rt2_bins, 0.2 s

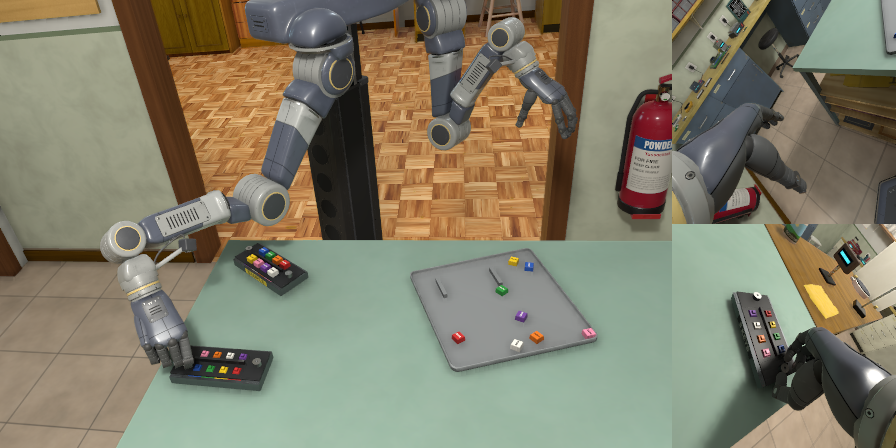R 168 -737 26, 0 0 -100, 97 -26 0, 9, tips 18 30 107, 17 65 108, 7 43 74, -10 40 66, -21 40 59. L 371 200 138, 0 0 -100, -100 0 0, 96, tips 15 12 123, 21 -106 124, 4 -106 125, -13 -107 122, -28 -104 102. Base. Camera 940 -1014 775, -62 56 -55, 72 68 -12

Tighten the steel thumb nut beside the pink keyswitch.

0 128 128 128 128 128 129 230 128 128 128 128 128 128 128 128 128 128 128 128 128 128 128 128 128 128 128 128 128 0 128 128 128 128 128 128 128 128 128 128 128 128 128 128 128 128 128 128
